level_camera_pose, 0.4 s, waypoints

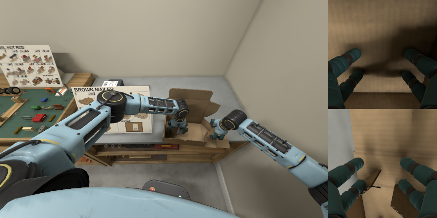R 305 605 310, 2 97 26, -11 26 -96, 50, tips 19 -33 131, 19 32 131, -19 33 131, -19 -34 131. L 85 635 334, 0 100 0, -99 0 10, 59, tips 19 38 131, 19 -37 131, -19 -38 131, -19 39 131. Base. Camera 1432, 0 78 62, 100 0 0
R576651327502597526489526404050t500500500i500500500m500500500r500500500 L521659334500600500401500510059t500500500i500500500m500500500r500500500 B500500500

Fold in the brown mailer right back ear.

R564651325486597522486520403049m500499500r500501499 L521662334500600501401499510070t501502500i500490501m500495501r500499500
